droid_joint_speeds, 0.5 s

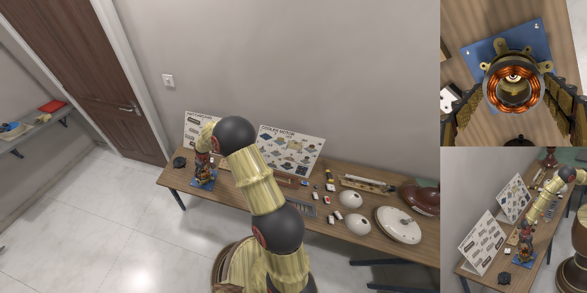R joints -33 35 17 94 4 30 -30, 547 346 89, 3 6 -100, -86 50 0, 89. Torso joints 271. Base. Camera 57 203 957, 64 4 -77, 7 -100 0

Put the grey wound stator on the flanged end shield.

[0.00, 0.06, 0.03, -0.03, 0.01, -0.06, -0.01, 0.40, 0.000, 0.000, 0.000, 0.000]
